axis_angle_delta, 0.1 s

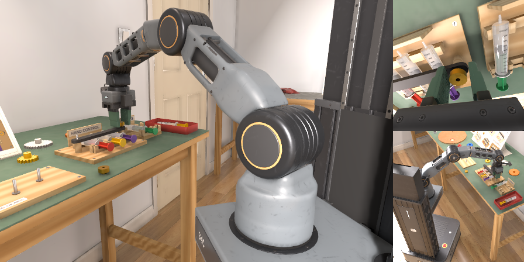R 315 -525 68, 0 0 -100, -79 -61 0, 33. Base. Camera 325 390 259, -28 -93 -24, -96 28 1

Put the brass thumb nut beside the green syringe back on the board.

position: 0.0 0.0 0.0; rotation: -0.13 -0.14 0.98 0.3; gripper: 4.0
base: 0.0 0.0 0.0
